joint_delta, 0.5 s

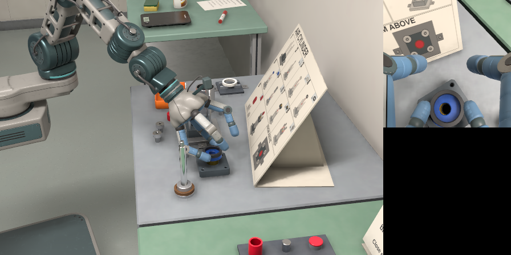R joints 0 66 31 100 -13 6 123, 534 -495 81, 48 -51 -71, -86 -12 -50, 72, tips 0 -47 158, 47 0 157, 0 44 157, -44 0 157. Torso joints 525. Base. Camera 98 -1490 767, 30 81 -51, 93 -37 -4

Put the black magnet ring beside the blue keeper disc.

R502496500494501506503507t500495500i506500500m500503499r497500499 B500500500
